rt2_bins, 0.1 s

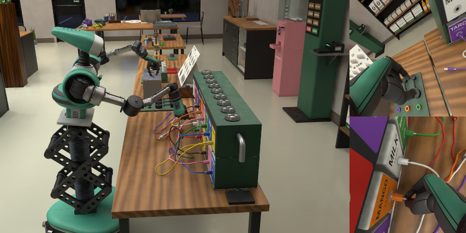R 661 -2 55, 57 33 -75, -19 -84 -51, 0, tips 11 47 122, 16 53 126, 7 45 63, -11 43 56, -22 42 51. L 471 328 265, 0 1 -100, -98 -18 -1, 13, tips 15 -27 124, 15 -67 126, 7 -44 74, -10 -40 66, -21 -39 59. Base. Camera 310 -2095 875, 12 93 -36, 99 -13 -2

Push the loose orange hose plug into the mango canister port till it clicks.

0 134 127 132 129 126 128 255 128 128 128 128 128 128 128 128 128 128 128 128 128 128 128 128 128 128 128 128 128 220 128 128 128 128 128 128 128 128 128 128 128 128 128 128 128 128 128 128
